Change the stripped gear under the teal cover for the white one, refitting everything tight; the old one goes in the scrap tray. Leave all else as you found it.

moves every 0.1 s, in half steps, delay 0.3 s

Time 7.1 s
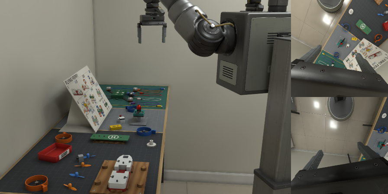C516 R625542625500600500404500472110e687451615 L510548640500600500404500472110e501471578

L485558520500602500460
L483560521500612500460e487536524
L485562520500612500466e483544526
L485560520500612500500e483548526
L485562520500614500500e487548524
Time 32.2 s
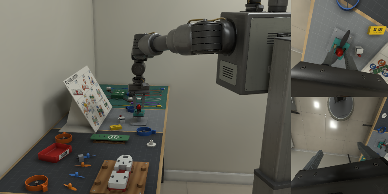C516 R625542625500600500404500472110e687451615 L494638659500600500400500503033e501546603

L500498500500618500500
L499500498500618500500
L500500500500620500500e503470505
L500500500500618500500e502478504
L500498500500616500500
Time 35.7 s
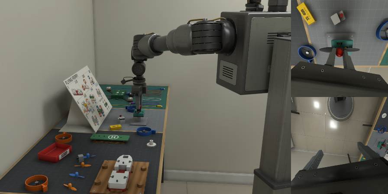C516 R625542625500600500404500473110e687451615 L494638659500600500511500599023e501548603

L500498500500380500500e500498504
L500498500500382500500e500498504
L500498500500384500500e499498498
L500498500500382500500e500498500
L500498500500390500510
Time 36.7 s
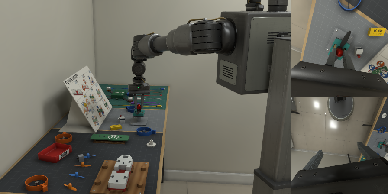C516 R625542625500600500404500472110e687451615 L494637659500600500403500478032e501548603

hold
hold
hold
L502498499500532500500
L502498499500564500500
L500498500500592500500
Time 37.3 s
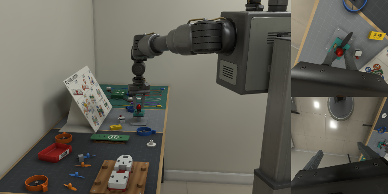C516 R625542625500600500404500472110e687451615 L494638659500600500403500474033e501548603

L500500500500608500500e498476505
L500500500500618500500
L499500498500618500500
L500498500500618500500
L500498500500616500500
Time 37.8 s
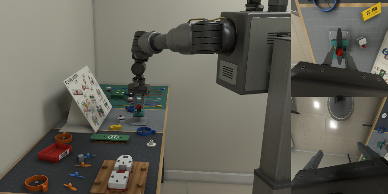C516 R625542625500600500404500472110e687451615 L494638659500600500414500551033e501544603

L502500499500616500500
L500500500500618500500
L500500500500618500500e502494499
L500498500500618500500e500500500
L500500500500618500500e499502498
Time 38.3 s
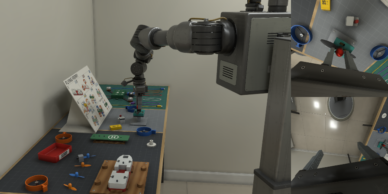C516 R625542625500600500404500472110e687451615 L494638659500600500500500600033e501539604

L500500500500618500500e500500500
L500500500500618500500
L500498500500618500500e500498500
L500498500500618500500e498504496
L500500500500616500500
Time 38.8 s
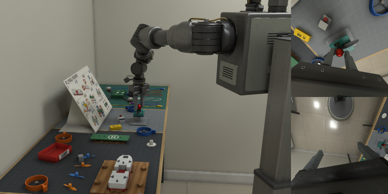C516 R625542625500600500404500472110e687452615 L494638659500600500587500550033e501538605

L500500500500618500500e498502501
L500500500500620500500
L499502498499618498500e500502500
L500498500499612498479e502500499
L502500499500578500500
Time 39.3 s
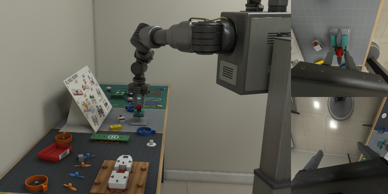C516 R625542625500600500404500472110e687451615 L494638659499600500587500451033e501538604

L500500500500534500500
L500500500500482500500
L500500500500442500500
L500500500500410500500
L500500500500392500500
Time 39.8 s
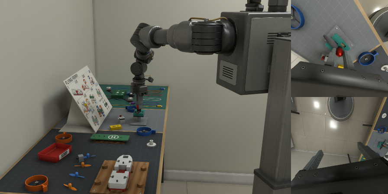C516 R625542625500600500404500472110e687451615 L494638659500600500549500413024e501538605

L500500500500382500500
L500500500500382500500
L500500500501382502500
L500500500501382502500
L500500500500382500500
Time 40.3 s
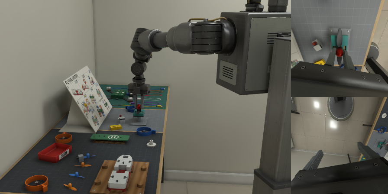C516 R625542625500600500404500472110e687451615 L494637659500600500600500490024e501543604

L502500499500382500500
L502500499500382500500e499504498
L502500499500382500500
L502500499500384500500e500498500
L502500499500384500500
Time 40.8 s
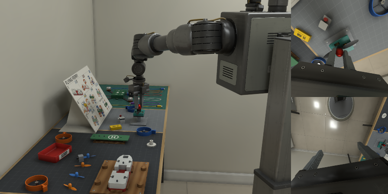C516 R625542625500600500404500472110e687451615 L494637659500600500558500581024e501547603

L502500499500382500500e499498498
L502500499500382500500
L502500499500382500500e500498504
L500500500500382500500e501496502
L500498500500382500500e500494500
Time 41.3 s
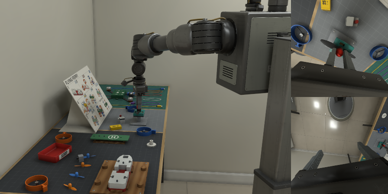C516 R625542625500600500404500472110e687451615 L494637659500600500460500592024e501548603

L500496500500384500500
L500496500500382500500e499500498
L500498500500386500500e499494498
L500496500500404500500
L502496499500430500500e497492499
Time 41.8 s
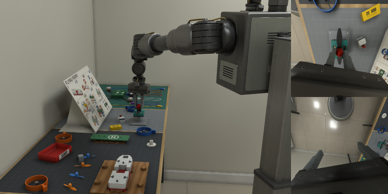C516 R625542625500600500404500472110e687451615 L494637659500600500402500522024e501547603

L500496500500460500500
hold
L500500500
hold
hold
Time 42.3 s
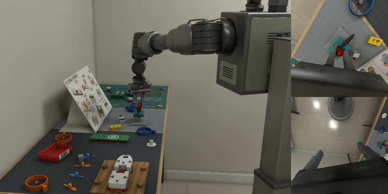C516 R625542625500600500404500473110e687451615 L494636659500600500409500459024e501546603

L500492500
L501482497500502500500
L499472485500510500500e469468481
L497470466500520500500e449458462
L492478435500536500500e427458444
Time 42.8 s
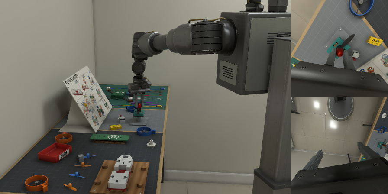C516 R625542625500600500404500472110e687451615 L494636659500600500409500460024e501546603

L492494413499550498500e422474428
L491524411499550498500e435494431
L494552430499542498500
L498578454500530500500
L501590473500520500500
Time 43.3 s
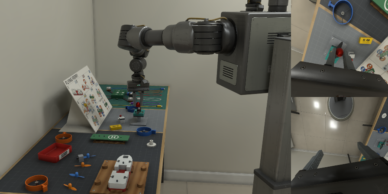C516 R625542625500600500404500472110e687451615 L493631645500600500401500487024e487538592

L501580488500512500500
L498564496500506500500
L499546498
L499534498
L500522500
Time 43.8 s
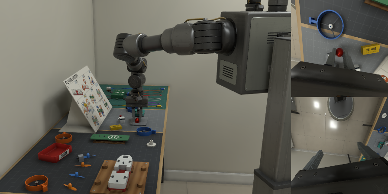C516 R625542625500600500404500473110e687451615 L492652636500600500400500509024e483548586

L500512500500500500517
L500506500
hold
hold
hold
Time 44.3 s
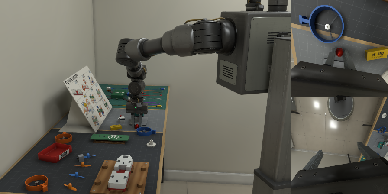C516 R625542625500600500404500472110e687451615 L492657636500600500400500509033e485552587

hold
L500484500
L501466502
L502438504e484456494
L502418508e484444499
L502406519e492442506
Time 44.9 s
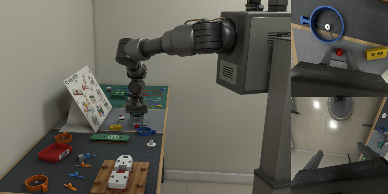C516 R625542625500600500404500472110e687451615 L492656636500600500400500508041e485552587

L505410533e506446517
L507430552
L506458565
L508490578
L506512579
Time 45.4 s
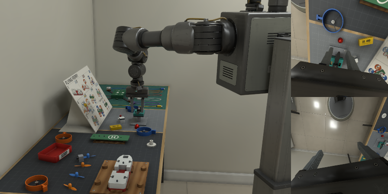C516 R625542624500600500404500472110e687451615 L492634643500600500400500508041e484537589

L506530559
L504538531
L501538511
L499532503
L498522501
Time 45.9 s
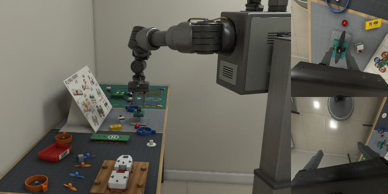C516 R625543625500600500404500472110e687451615 L494637659500600499400500508041e500542603

L499516498
hold
L501502502
hold
L500500500500502500460
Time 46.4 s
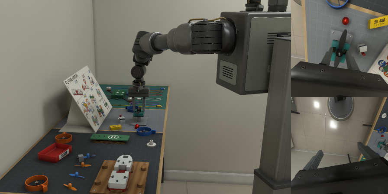C516 R625542625500600500404500472110e687451615 L494642659500600500400500508041e503546604

hold
hold
L500500500
hold
hold
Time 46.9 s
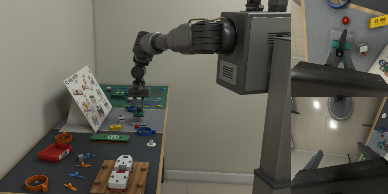C516 R625542625500600500404500472110e687451615 L494642659500600500400500509023e503546604

L502492499
L500480500
L500464500
L503456496
L521454488
L543462480
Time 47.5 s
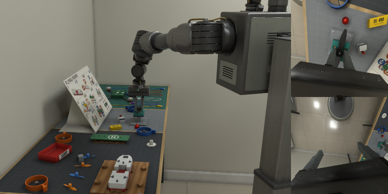C516 R625542625500600500404500472110e687451615 L494639659500600500400500509022e501544604

L569478468e469478477
L584496463e480490485
L584526463
L567552469500498500500
L545576479
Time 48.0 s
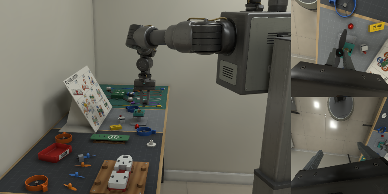C516 R625542624500600500404500472110e687452615 L506631653500600500400500509022e494537599

L528588489
L513582494
L505564497
L502546499
L502534499
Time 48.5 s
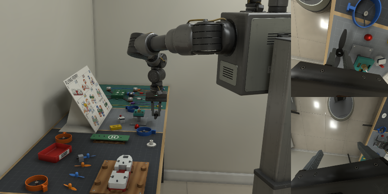C516 R625542625500600500404500473110e687452615 L517649648500600500400500508022e498549600

L500522500
L500514500500500500519
hold
hold
hold
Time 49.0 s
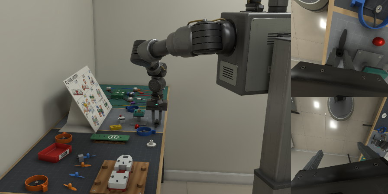C516 R625542625500600500404500472110e687452615 L518657648500600500400500508022e500555600

hold
hold
L500482500500500500532e496482500
L498460501e489468501
L493428503e479450499
L487408506e473440495
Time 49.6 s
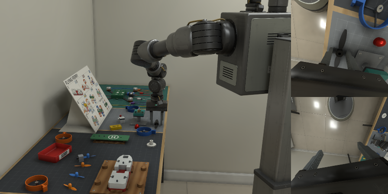C516 R625542625500600500404500472110e687452615 L518657648500600500400500508055e500554600

L474400515
L457410522
L438440533
L425474542
L421510544
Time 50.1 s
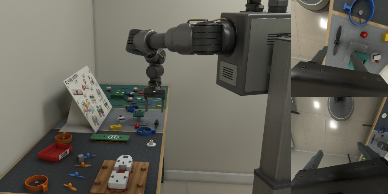C516 R625542624500600500404500473110e687452615 L512635651500600500400500509073e494540599

L430534539
L453550527
L476552516
L495546503
L499534498
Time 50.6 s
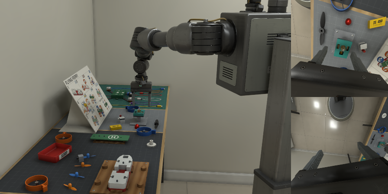C516 R625542625500600500404500472110e687452615 L495637661500600500400500508073e503543605

L500524500
L500516500
L499508503
hold
L502500499
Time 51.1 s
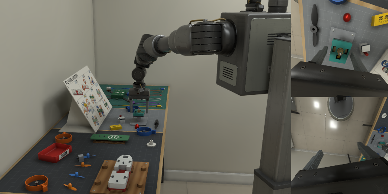C516 R625542624500600500404500472110e687452615 L494645661500600500400500508073e507549607

L501500497500500500460
L499500498500500500460
L500500500500500500460
L500500500500500500460
L500500500500500500490
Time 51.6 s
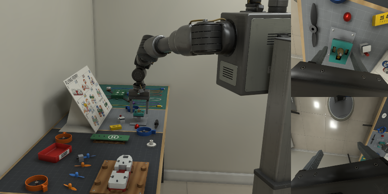C516 R625542624500600500404500472110e687452615 L494646661500600500400500508064e508550607

L500500500500500500490
L500500500500500500490
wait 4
L500496500
L500492500
L500486500
L500476500
L502458499
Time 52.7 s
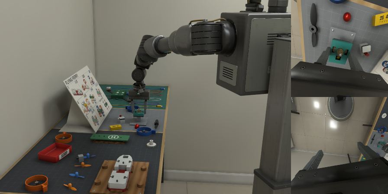C516 R625542625500600500404500472110e687452615 L494646661500600500400500508055e507550607

L500448496
L494446483e457450478
L487452462
L477464431
L470478408
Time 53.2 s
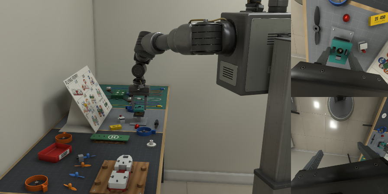C516 R625542625500600500404500472110e687452615 L494637661499600500400499509055e501542604

L464490395
L464496391
L465500393
L466500394e440488405
L466500394
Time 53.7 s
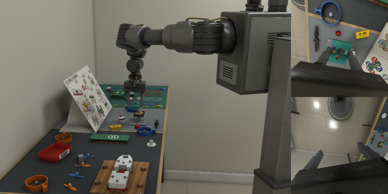C516 R625542624500600500404500472110e687451615 L487631641499600500400499508055e479536583

L465500393
L465500393
L465500393
L464500395
L466502394
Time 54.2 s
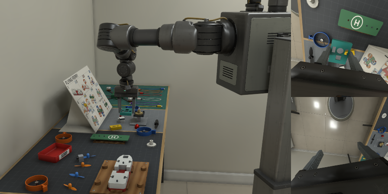C516 R625542625500600500404500473110e687452615 L478631613500600500400500508055e465534557

L467506396
L468514403
L473532418
L477554431
L483574450e500514482
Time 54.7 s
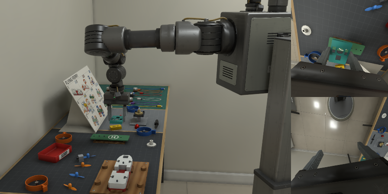C516 R625542625500600500404500472110e687452615 L470631589500600500400500508055e461534536

L487584468
L493574486
L498560492
L501544497
L502534499
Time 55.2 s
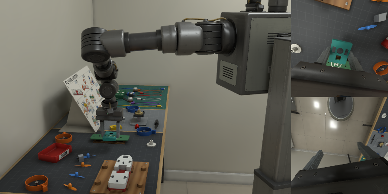C516 R625542624500600500404500472110e687452615 L464648573500600500400500509055e460539527

L501522502
L500512500500500500518
hold
L500502500
hold
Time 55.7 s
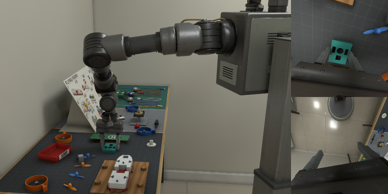C516 R625542624500600500404500472110e687452615 L464657572500600500400500509055e461542530

hold
hold
L502482499500500500461
L503460501
L504430509
